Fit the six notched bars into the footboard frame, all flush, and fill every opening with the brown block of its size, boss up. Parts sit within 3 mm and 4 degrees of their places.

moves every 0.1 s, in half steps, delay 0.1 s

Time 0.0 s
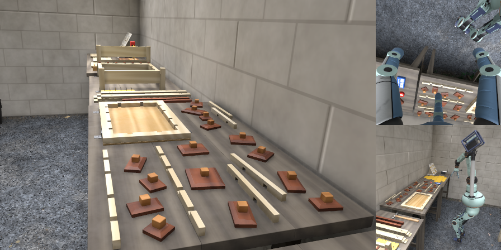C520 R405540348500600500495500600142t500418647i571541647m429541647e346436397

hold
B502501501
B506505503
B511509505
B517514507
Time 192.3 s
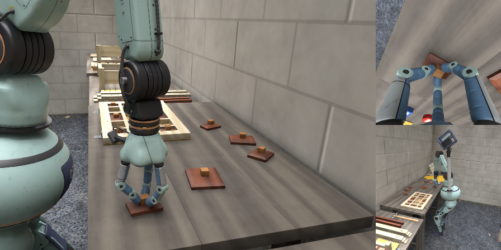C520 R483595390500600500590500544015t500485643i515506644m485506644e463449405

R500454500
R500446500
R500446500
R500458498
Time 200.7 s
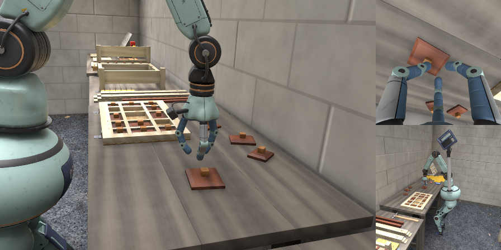C520 R513585430499600501481499598034t500475647i522512646m478512646e465449428

R522504475498500498500
R508502490
hold
R500500500
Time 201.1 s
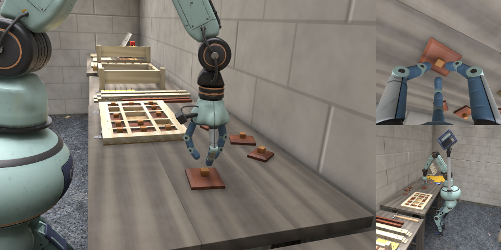C520 R517586426500600500481500598034t500475647i522512646m478512646e467451425

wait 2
R498518500
R496538501
R498542500
R500534500t500503500i498499500m502499500
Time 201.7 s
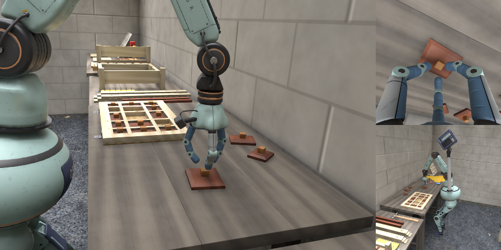C520 R516589426500600500481500598034t500475647i522512646m478512646e470453425

R500522500t500505498i495497498m506497498
R500514500t500502500i498499500m502499500
Rt500506498i493496498m507496497
Rt500498501i502501501m498501501
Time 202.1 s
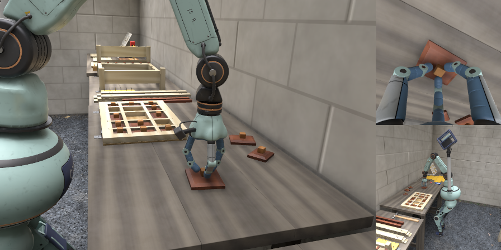C520 R516595425500600500481500598027t500478646i519511645m482511645e474456425

R500500500t500504499i495497498m505497498
Rt500510495i487493493m514492493
Rt500519490i477487485m524487485
Rt500518490i475487483m526487483
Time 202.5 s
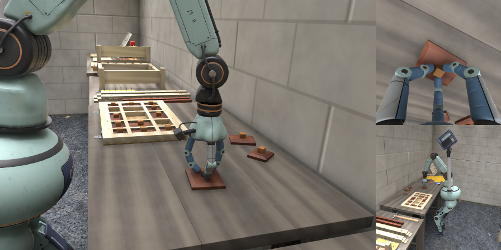C520 R516595425500600500481500598022t500481645i517509645m483509645e474456425

R500498500
R500490500t500515492
R500480500t500514492i475489484
R500464500
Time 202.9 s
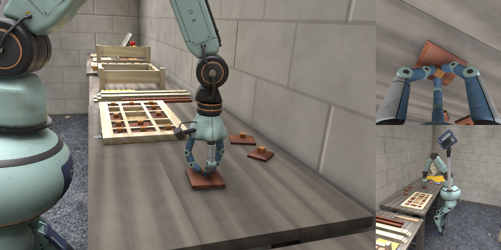C520 R516595425500600500481500598015t500486643i515507643m486506644e473456425

R500450500
R498444500
R498448500
R500470500
